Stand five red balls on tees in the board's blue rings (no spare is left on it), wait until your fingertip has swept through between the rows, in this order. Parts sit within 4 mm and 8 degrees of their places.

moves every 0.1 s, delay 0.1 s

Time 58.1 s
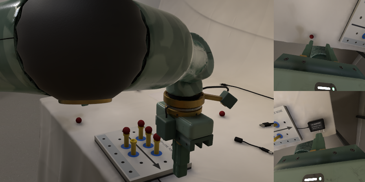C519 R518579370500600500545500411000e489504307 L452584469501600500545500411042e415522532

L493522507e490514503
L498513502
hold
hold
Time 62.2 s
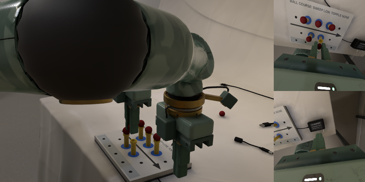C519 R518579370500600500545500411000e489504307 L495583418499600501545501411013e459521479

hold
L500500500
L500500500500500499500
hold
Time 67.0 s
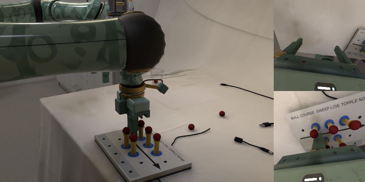C519 R497596432500600500545500411000e499515364 L465570497500600500545500411109e405516536

R519500462
R519500461e503501463
R519499461e501500464
R519499462
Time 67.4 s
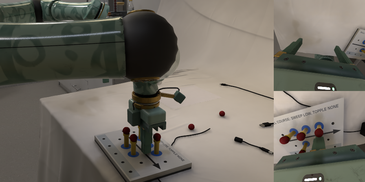C519 R506596413500600500545500411000e501514344 L465570497500600500545500411109e405516536

R518499464
R516497468
R511485479
R505472490
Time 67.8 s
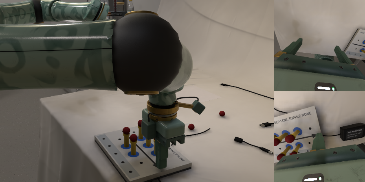C519 R513595399500600500545500411000e500513334 L465570497500600500545500411109e405516536

R501463497
R499459499
R496461502
R491466506500500500540
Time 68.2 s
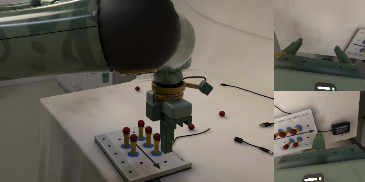C519 R515580397500600500545500411000e498504329 L465570497500600500545500411109e405516536

R481472512500500500540
R472477518500500500540
R466482522500500500540
R463485524500500501540
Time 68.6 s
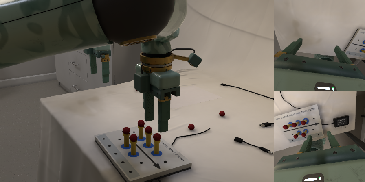C519 R505566403501600500545500411065e497496334 L465570497500600501545501411109e405516536

R463486523500500501531
R466487522
R473490517
R481494511
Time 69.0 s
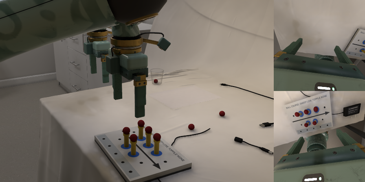C519 R490560413500600500545500411110e496492343 L465570497500600501545501411109e405516536

R491497505
hold
hold
hold
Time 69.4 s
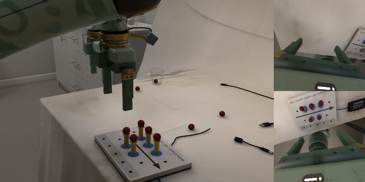C519 R486559415500600500545500411110e496492345 L465570497500600501545500411109e405516536

hold
hold
hold
hold
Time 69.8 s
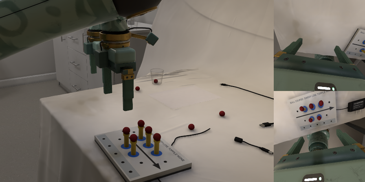C519 R486559415500600500545500411110e496492344 L465570497500600501545500411109e405516536

R499499500
hold
hold
hold
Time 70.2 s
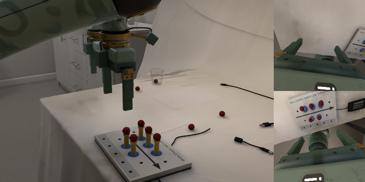C519 R486559415500600500545500411110e496492344 L465570497500600501545500411109e405516536

hold
hold
hold
hold
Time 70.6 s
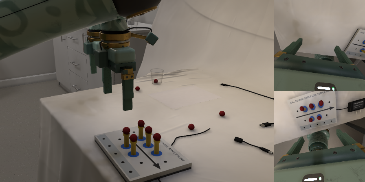C519 R486559415500600500545500411110e496492344 L465570497500600501545500411109e405516536

done
